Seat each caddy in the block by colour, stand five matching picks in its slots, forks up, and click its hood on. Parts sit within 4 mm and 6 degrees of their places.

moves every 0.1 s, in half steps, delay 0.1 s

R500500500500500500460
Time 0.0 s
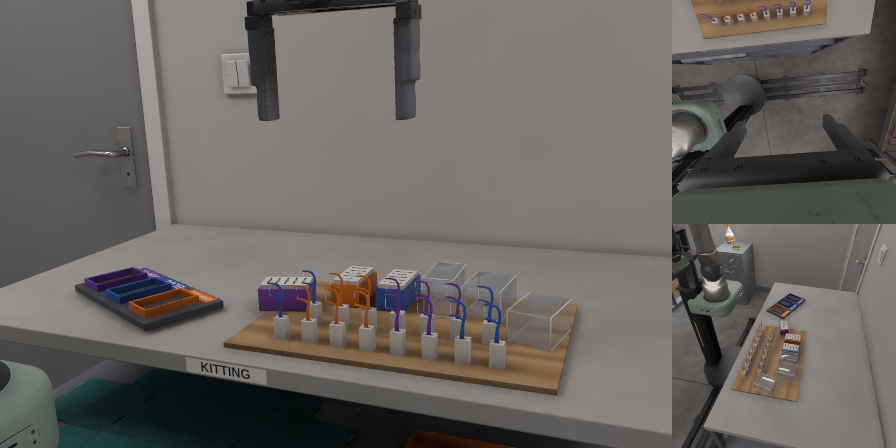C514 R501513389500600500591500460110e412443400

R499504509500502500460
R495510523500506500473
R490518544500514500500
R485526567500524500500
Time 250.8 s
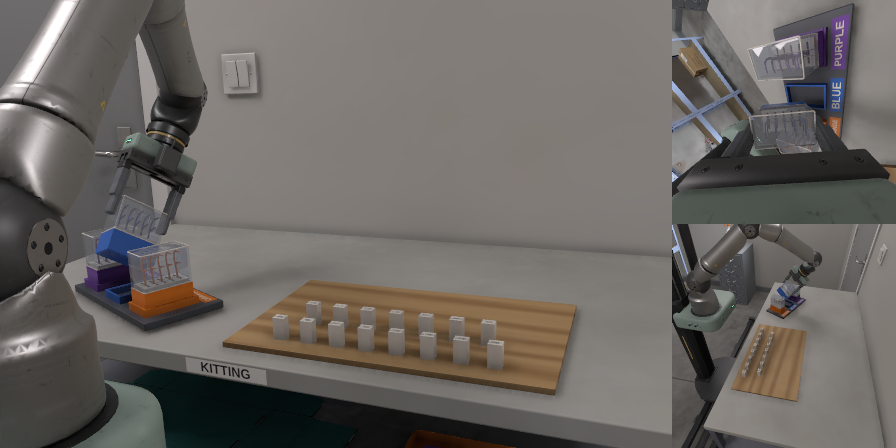C514 R419560509471584453570552549077e442471456

R495504493530490460500
R496502495532488457500
R496500495534488457500
R496500495534490458500
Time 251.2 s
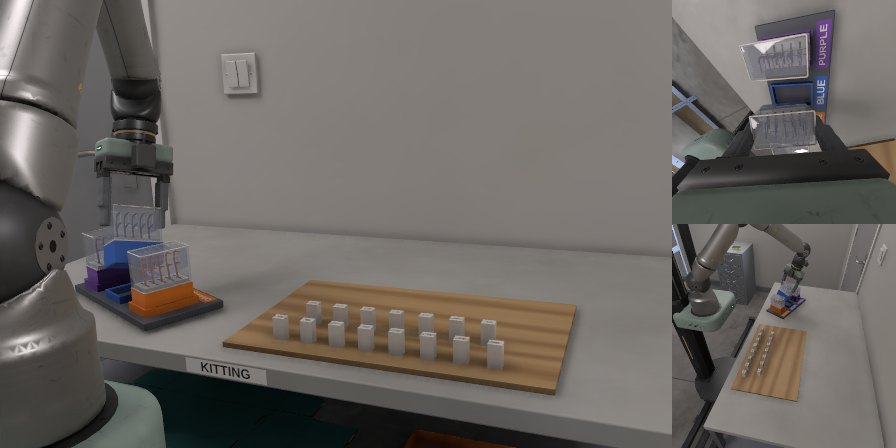C514 R419561508500596472576519562077e432461447

R494498496535490460500
R492496496537488462500
R492494496537488462500
R494494496534490465500
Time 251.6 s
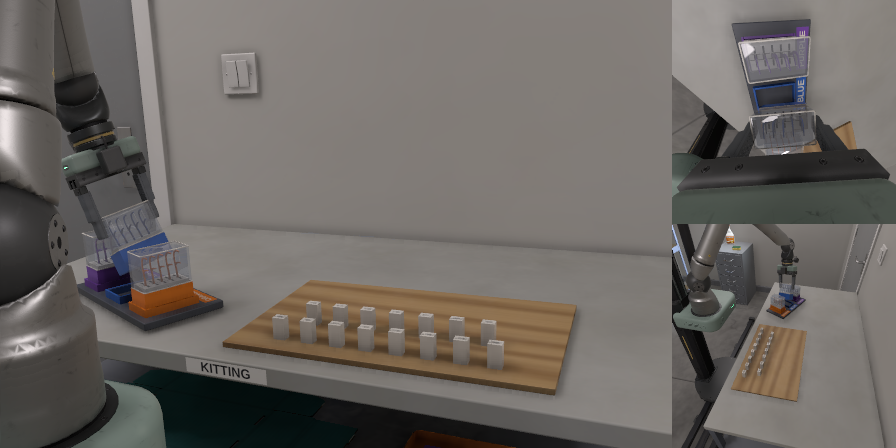C514 R417561507531595500570477568077e421454436

R495496498528492471500
R495496498521494480500
R497498499515496488500
R502502499506498504500
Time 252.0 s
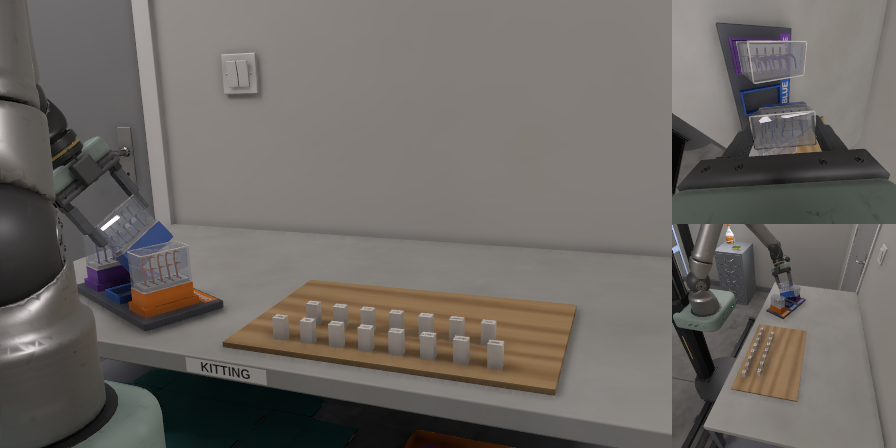C514 R416560506550584523558449564077e413452430

R504506499496500518500
R506508500491502529500
R505510502491500535500
R504508501494500536500
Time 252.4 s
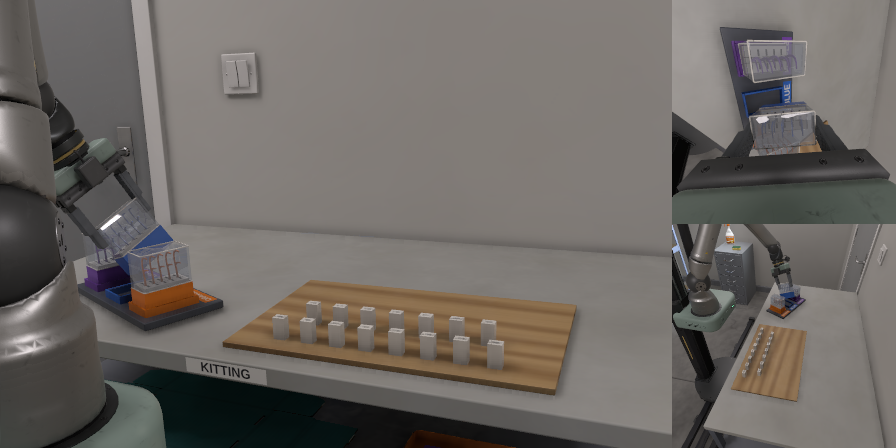C514 R417561506540589522563455564077e416451428

R504508501493500534500
R504508501493500534500
R505506502494500536500
R504504501495500535500
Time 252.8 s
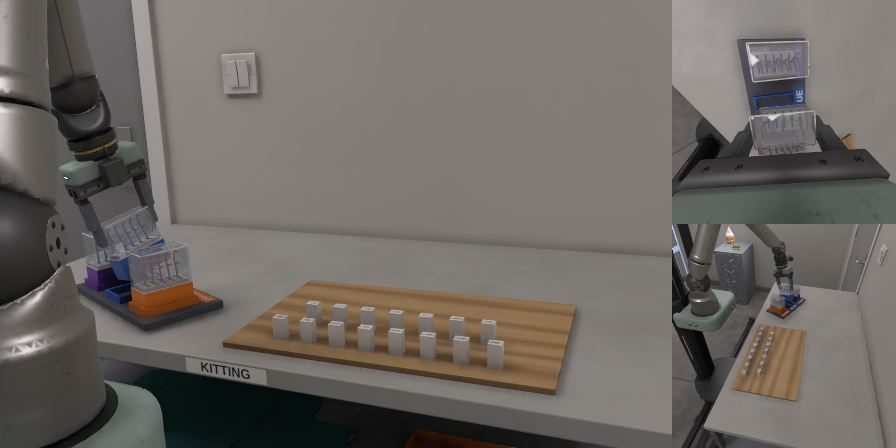C514 R418563507515597517572477566077e425450428

R503504501496500531500
R503504501495500523500
R503504501497500516500
R500508500499500509500
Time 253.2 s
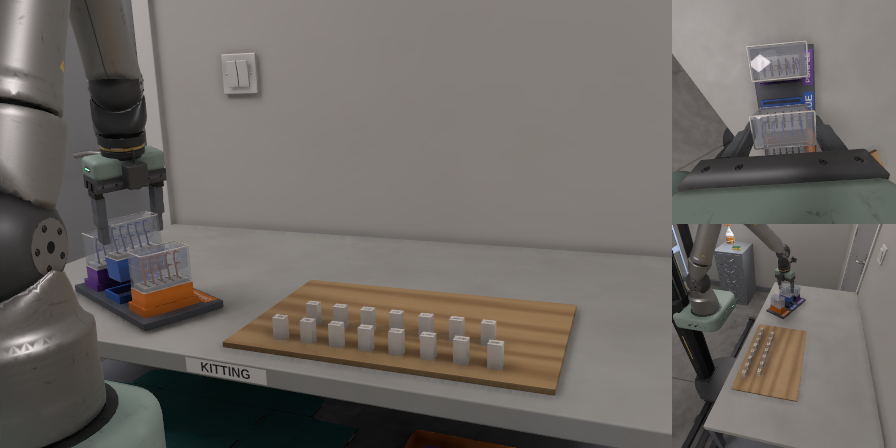C514 R419564507492599513575497566077e433450429

R499514498
R500516500
R502514499
R502508499
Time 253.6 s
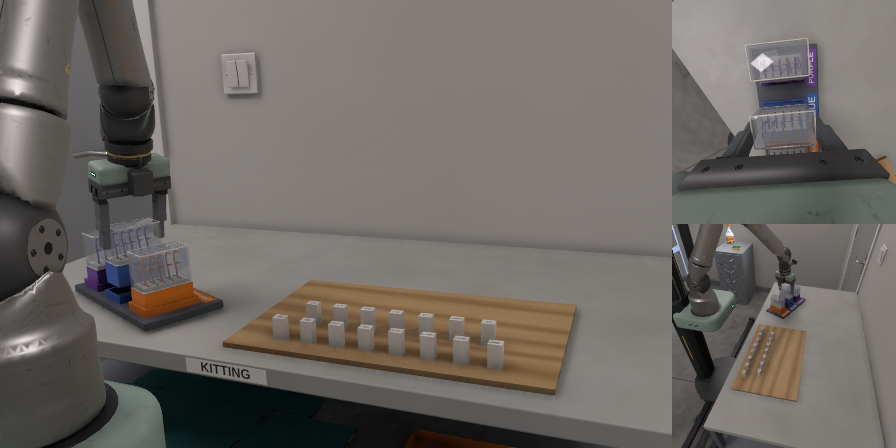C514 R419567507488599513575500566077e435451431

R500504500
R500502500
hold
hold
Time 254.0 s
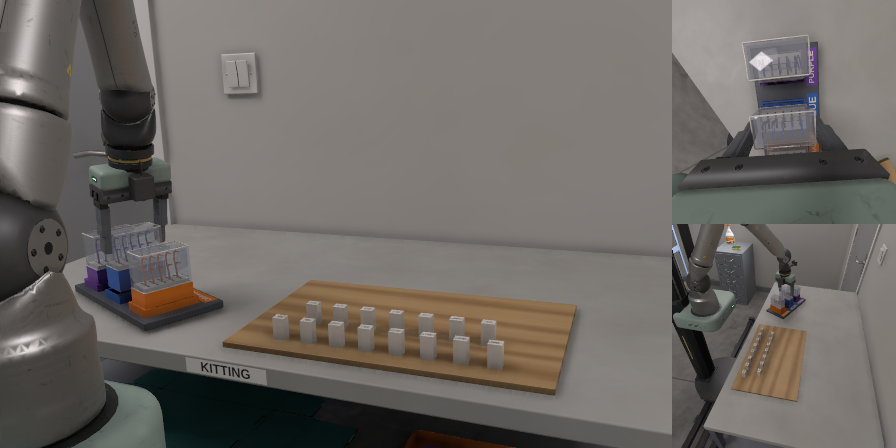C514 R419568507488599513575500566077e435452432

R500504500
R500510500
R498512501502500499500
R500510500
